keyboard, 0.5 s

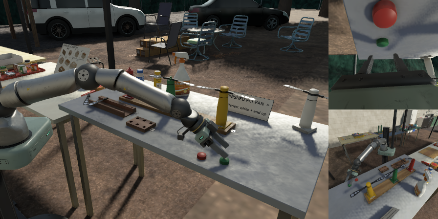R 219 509 774, 74 64 -20, 26 -1 97, 57. Base. Camera 566, 0 41 91, 100 0 0

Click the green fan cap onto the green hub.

> d1 f37 w1 q1
